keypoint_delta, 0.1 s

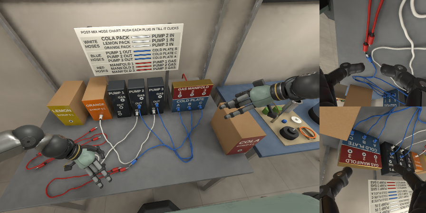R 327 410 403, -45 75 49, -74 0 -68, 76, tips 0 -48 145, 23 103 129, 0 46 146, -23 103 129. L -261 634 217, 44 89 8, -39 11 91, 25, tips 0 22 129, 23 -101 130, 0 -21 130, -23 -101 131. Base. Camera 738, 0 74 67, 100 0 0

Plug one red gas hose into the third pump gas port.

R501500500495500497502500503i500500500m500500500 L534530485496505488488506494t500500500i500499499m500500500r500497497 B500500500
